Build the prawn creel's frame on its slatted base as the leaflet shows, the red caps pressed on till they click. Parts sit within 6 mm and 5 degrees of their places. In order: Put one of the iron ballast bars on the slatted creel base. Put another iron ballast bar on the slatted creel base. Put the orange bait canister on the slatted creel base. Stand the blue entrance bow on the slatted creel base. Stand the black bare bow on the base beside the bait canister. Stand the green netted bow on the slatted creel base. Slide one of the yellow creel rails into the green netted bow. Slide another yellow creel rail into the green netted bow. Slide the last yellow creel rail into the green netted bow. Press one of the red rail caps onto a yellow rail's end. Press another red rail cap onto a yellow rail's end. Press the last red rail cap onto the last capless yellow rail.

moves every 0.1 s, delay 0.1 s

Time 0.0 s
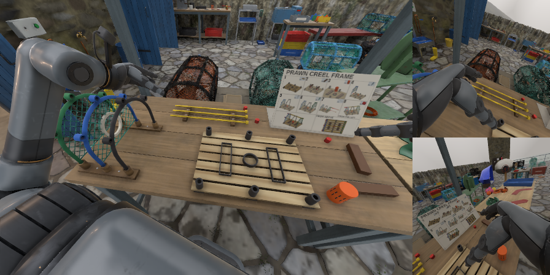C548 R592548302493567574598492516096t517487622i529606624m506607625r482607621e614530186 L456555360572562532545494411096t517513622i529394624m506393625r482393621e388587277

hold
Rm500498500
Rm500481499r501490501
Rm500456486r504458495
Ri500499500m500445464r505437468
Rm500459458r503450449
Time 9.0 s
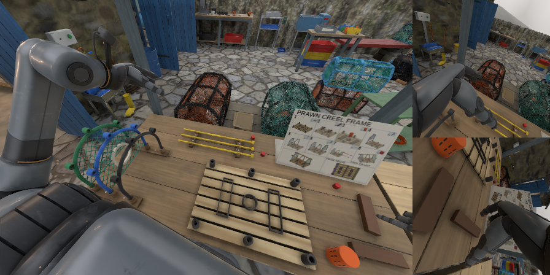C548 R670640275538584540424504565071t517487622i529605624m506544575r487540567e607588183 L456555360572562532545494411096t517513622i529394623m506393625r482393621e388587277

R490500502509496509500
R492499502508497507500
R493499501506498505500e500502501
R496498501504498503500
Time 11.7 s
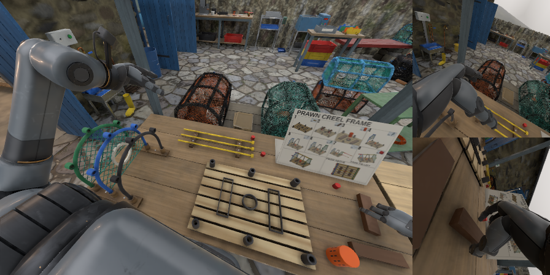C548 R669656288522581555421483558039t517508623i527583625m506544575r487540567e608597205 L456555360572562532545494411096t517513622i529394623m506393625r482393621e388587277

R502505506
Rt500503500i500495500
Rt500503500i499495500
Rt500503500
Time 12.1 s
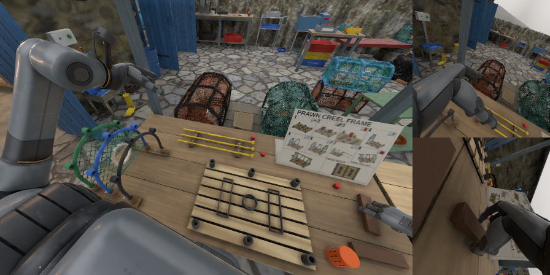C548 R670659291523580555420483558033t517511623i526577625m506544575r487540567e609597209 L456555360572562532545494411096t517513622i529394623m506393625r482393621e388587277

Rt500504500i499495500
Rt500504500i499495500
Rt500505500i500499500
Rt500505500i500501500
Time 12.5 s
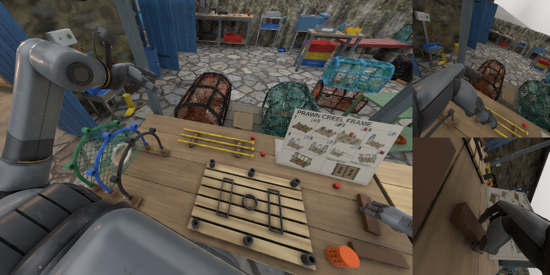C548 R670659291523580555420483558025t517516623i526572625m506544575r487540567e609597208 L456555360572562532545494411096t517513622i529394623m506393625r482393621e388587277

Rt500505500
Rt500501500i500498500
Rt501518496i498479494m500500498r500500498
Rt504536488i497462484m500500497r500500497
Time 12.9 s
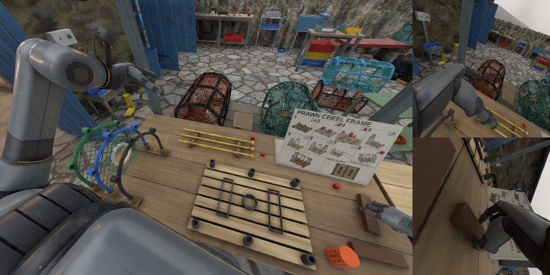C548 R670659291523580555420483558022t517519624i526572625m506544575r487540567e609597209 L456555360572562532545494411096t517513622i529394623m506393625r482393621e387587277

Rt506548478i496453473m500500497r500500497
R500500500m500500497r500500497
R500498500t508548477i496453472m500500497r500500497
R500492501t508547478i496452472m500500497r500500497
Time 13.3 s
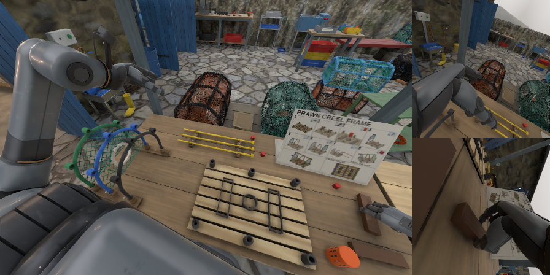C548 R670659291523580555421483559018t514523623i526571625m506544571r487540563e609597209 L456555360572562532545494411096t517513622i529394623m506393625r482393621e387587277

R499484501m500500497r500500497
R496471503
R491464506t512545478i496451471m500500497r500501497
R476465515500499500500e501496481
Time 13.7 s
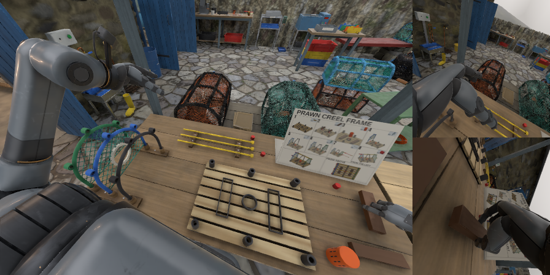C548 R668652291523581554421483558017t512524623i526571625m506544567r487540559e608596205 L455555360572562532545494411096t517513622i529394623m506393625r482393621e387587277

R462474523499499501500m500500497
R454482528499498501500r500501499
R453485528
R452486525500498501500
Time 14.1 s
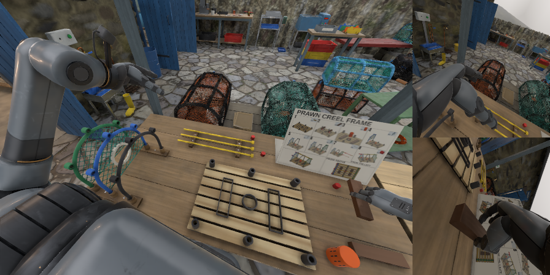C548 R653643302521582553420484557018t514524623i526571625m506544564r487542557e607596198 L456554360572562532545494411096t517513622i529394623m506393625r482393621e387587277

R450487522500498501500
R450488520500498500500
R449488519500497500500e498502497
R449490517e498502499
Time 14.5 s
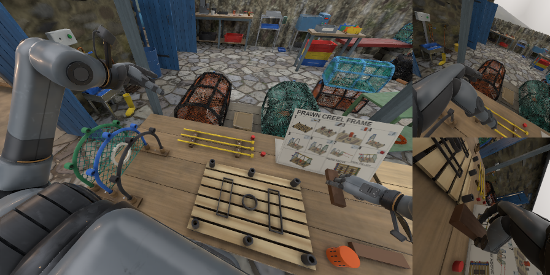C548 R631639312520582553418484555018t514524623i526571625m506544564r487542557e604599196 L456554360572562532545494411096t517513622i529394623m506393625r482393621e387587277

R448490515500498501500e496504500
R447490513500498501500e495505501
R446491511501498500500e495506502
R446492509501497500500t512545478i496450471m500501499r500501499
